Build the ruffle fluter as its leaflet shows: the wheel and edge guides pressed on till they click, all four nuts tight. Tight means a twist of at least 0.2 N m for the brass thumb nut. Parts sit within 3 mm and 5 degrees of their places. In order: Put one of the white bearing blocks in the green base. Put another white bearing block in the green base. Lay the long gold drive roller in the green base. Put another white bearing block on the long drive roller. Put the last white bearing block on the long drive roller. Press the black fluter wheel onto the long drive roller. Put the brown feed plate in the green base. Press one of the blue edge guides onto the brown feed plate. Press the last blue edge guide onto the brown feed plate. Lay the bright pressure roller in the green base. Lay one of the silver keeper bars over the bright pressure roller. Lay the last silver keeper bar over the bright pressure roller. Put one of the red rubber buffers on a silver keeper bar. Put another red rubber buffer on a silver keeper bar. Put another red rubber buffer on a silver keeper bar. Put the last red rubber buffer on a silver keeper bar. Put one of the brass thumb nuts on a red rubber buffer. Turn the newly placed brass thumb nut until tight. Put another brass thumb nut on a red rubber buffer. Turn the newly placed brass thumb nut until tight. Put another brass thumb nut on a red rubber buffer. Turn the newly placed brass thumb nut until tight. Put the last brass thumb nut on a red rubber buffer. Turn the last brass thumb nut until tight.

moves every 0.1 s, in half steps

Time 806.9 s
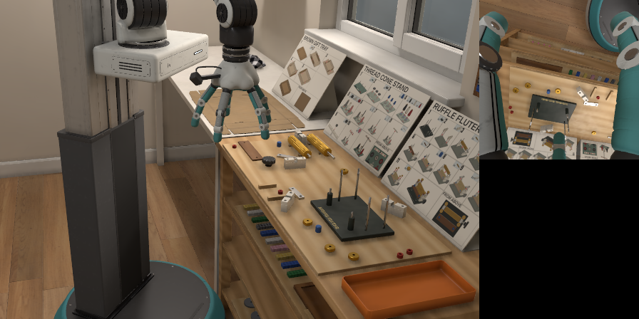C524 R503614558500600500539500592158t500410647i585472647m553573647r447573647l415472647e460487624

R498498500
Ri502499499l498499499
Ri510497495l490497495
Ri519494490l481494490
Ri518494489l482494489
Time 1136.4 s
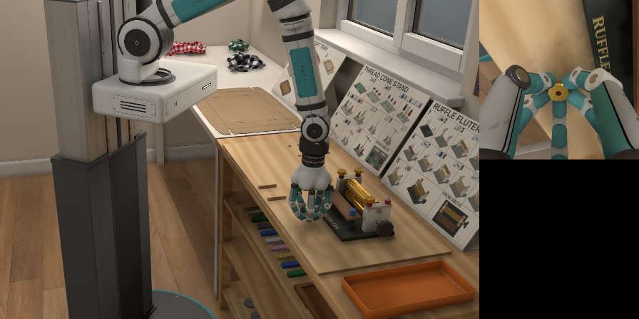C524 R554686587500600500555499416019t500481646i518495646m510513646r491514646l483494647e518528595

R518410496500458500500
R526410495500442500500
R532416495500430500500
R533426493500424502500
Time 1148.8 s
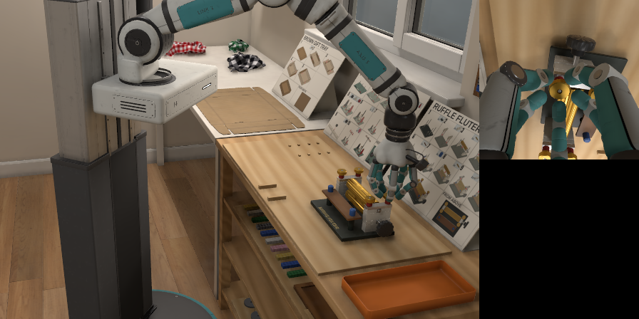C524 R603666579500600500411500546031t500476646i523492647m514519647r486519647l478493646e524540595

hold
hold
R498504498i499501500m499499500r501499500
R498508498t500504501i495502500m497496500r503496500l504501501
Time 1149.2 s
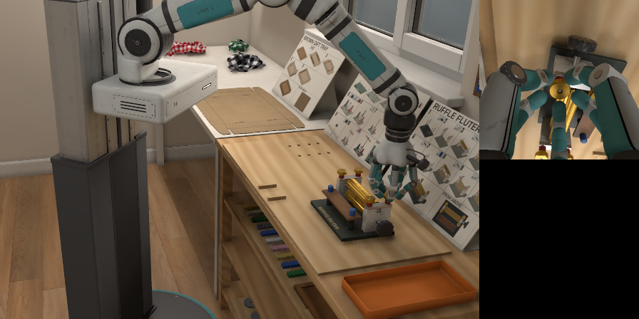C524 R604667579500600500410500544031t500476646i523493647m514519647r486519647l478493646e524541595

Rm497496500
Rt500505500i495502500m497495500r503496500l504502500
Rt500506500i495502500m499499500l506502500
R498498498500508500500t500506499i499500499r500500499l506502499
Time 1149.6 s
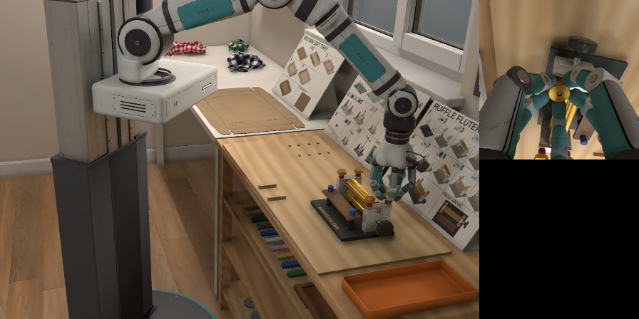C524 R603668579500600500410500545023t500481647i519494648m512516648r488516647l481494647e525541595

R498498498500546500500t500503498i495502497m496494497r503495497l504501497
R496500498500584500500t500506496i488504494m492488493r508489494l510503494
R496498500500600500500t500509494i484505491m489485490r510485491l514504491
R498498500500604500500t500511494i484506491m489485490l515505491
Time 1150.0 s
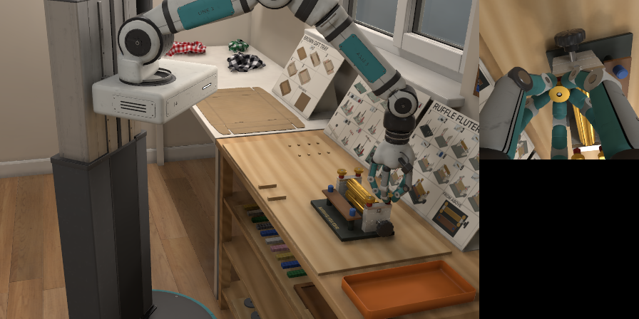C524 R603668579500600500445500583020t500482647i517494647m511515647r489515647l483494647e525541595

R498498498500604500500t500512493i482507489m488485489r510485490l517506490
R498496498500602500500t500512493m488484489r511484489l517506490
R498496498500602500500
R498496500500604500500
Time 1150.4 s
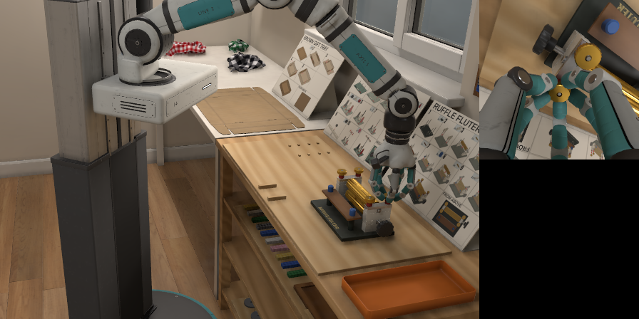C524 R603668579500600500519500598020t500483646i517494647m511515647r490515646l483494646e525541595

R498496500500604500500
R498496498500602500500
R498496498500602498500
R498498498500604498500
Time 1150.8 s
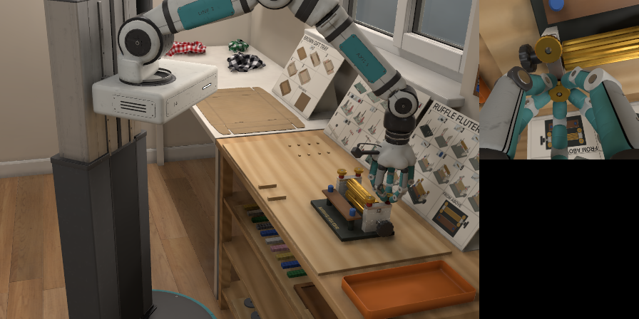C524 R603668579500600500582500557020t500482646i517494647m511514647r490515646l483494646e525541595

R498496498500604500500i482507489r509484490
R500496498502604500500
R500498498500602500500
R498496498500602500500
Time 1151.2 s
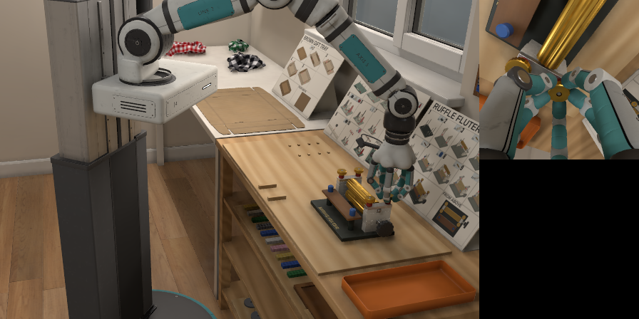C524 R603668579500600500598500482020t500482646i517494647m511514647r490515646l483494646e525542595

R498496498500604500500
R498498498500604500500
R498498498500602500500
R498496498500602500500
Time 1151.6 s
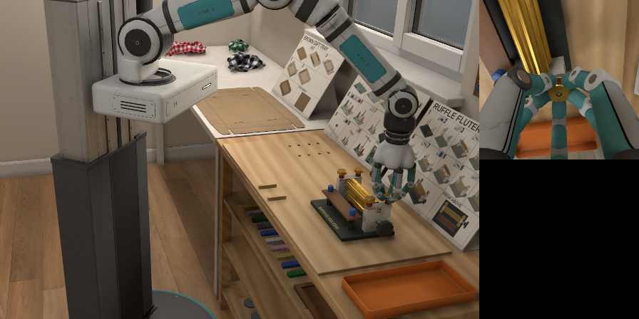C524 R603668579500600500557500418020t500482646i517494647m511514647r489515646l483494646e525542595

R498496498500604500500
R498498498500604498500
R498498498500602498500
R498496498500602500500
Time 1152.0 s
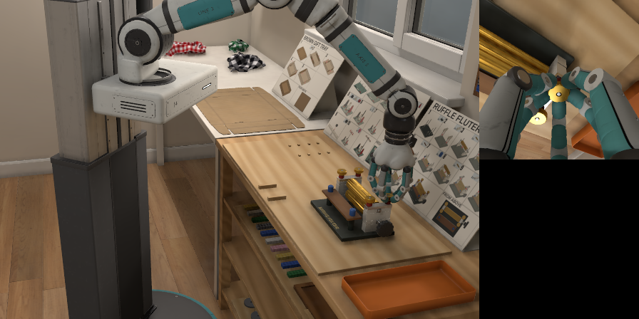C524 R603668579500600500483500401020t500482646i517494647m510514647r489515646l483494646e525541595

R498498498500604500500m488485489l517508489
R498498498500604500500
R498496498500602500500
R498498498500602500500
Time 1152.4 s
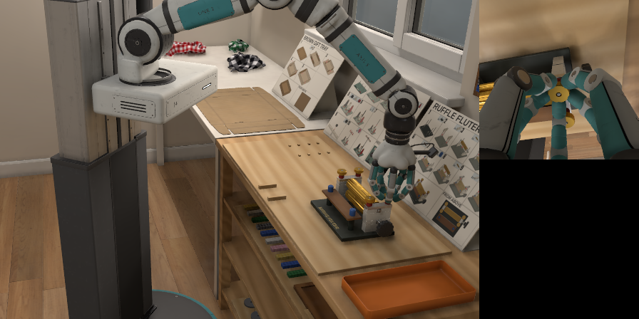C524 R603668579500600500419500442020t500482646i517495646m510514647r489515646l483494646e525542595

R498498500500602500500
R498496500500590500500
R498498498500552500500
hold
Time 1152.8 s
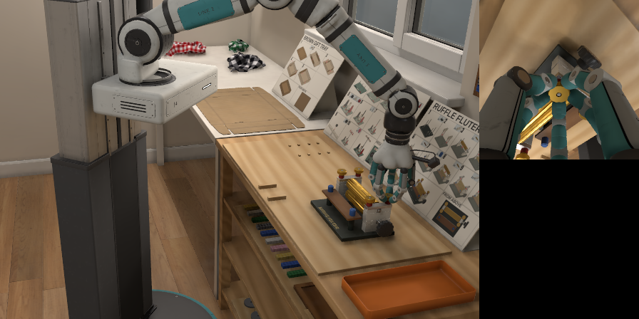C524 R603668579500600500400500498020t500482646i517495646m510515647r489515647l483494646e525542595

Rt500511494i484506491m491486491r509486491l515507491
hold
Rt500506497i490503495m494491495r506492495l509505495
Rt500502499i498501499m498498499r501498499l502501499
R498496500t500499500i501500500m500500499r500500499l500499500
Rm500500499r500500499
R498494500500486498500t500499500l500500499
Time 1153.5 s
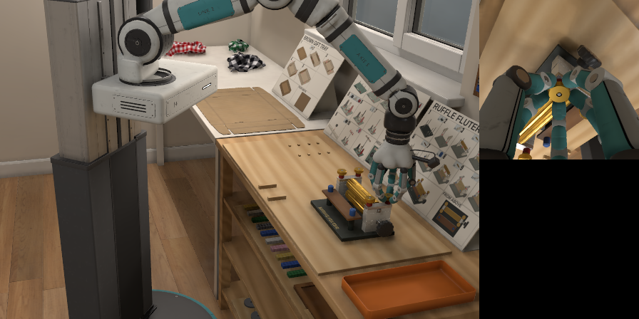C524 R603668579500600500400500499024t500481646i519494647m511516647r488517647l481493647e525542595

R498490498500446498500i501500500m500500499r500501500l499500500
R498488498500410500500t500497499i503499499m502502499r498502500l496499499
R498492498500398500500r498503500
R498496500500398500500t500498500i502499500m502502500r499502500
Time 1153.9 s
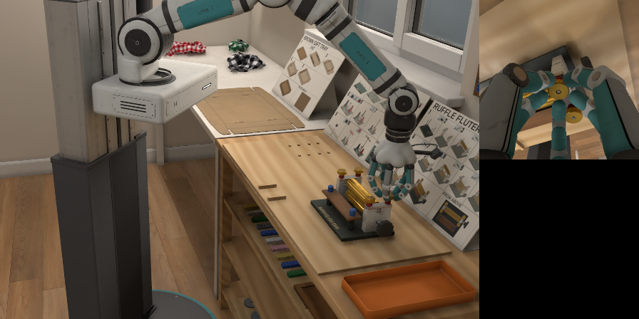C524 R604666579500600500416500445028t500478646i521494646m512518646r487518646l479492646e524541595

R496498500500398500500i502499500
R496498498500396500500t500499501l500500501
R498498498500396500500
R498498498500398500500
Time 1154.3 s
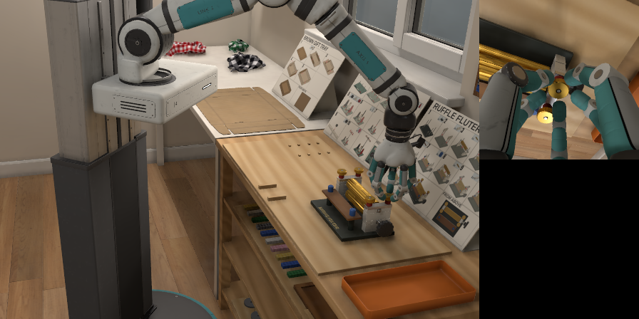C524 R603666579500600500479500402030t500477646i522493646m513519646r486519647l478492647e524541595

R498498500500398500500l500501500
R496498500500398500500
R498498498500396500500
R498498498500396500500m501500500
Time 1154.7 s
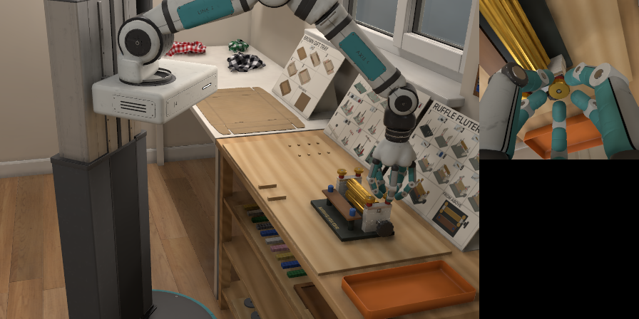C524 R603667579500600500554500416030t500477647i523493646m513519646r486519647l478493647e524541595

R498498498502398500500
R498496500500398500500
R498496498500398500500
R496498500500396500500
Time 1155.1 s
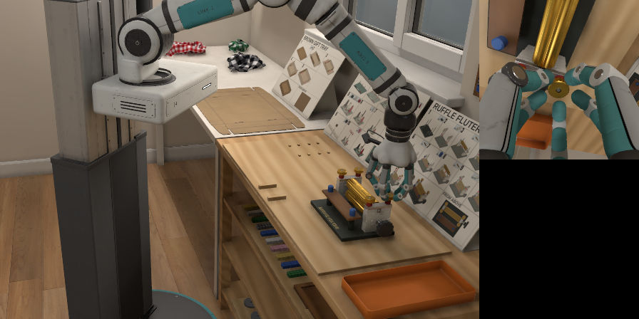C524 R604666579500600500597500477031t500477647i523493646m514519646r486519647l478493647e524541595

R496500498500396500500
R498498500500398500500
R498496498500398500500
R498498498500398500500
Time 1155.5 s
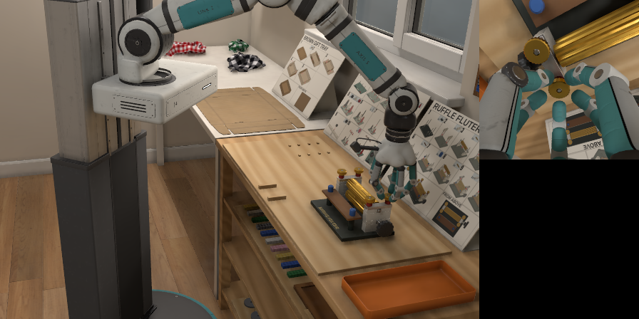C524 R603666579500600500585500552031t500477647i523493646m514519646r486519647l478493647e524541595

R498498498500398500500
R498498500500396500500
R498498500500396498500
R496498500500398498500
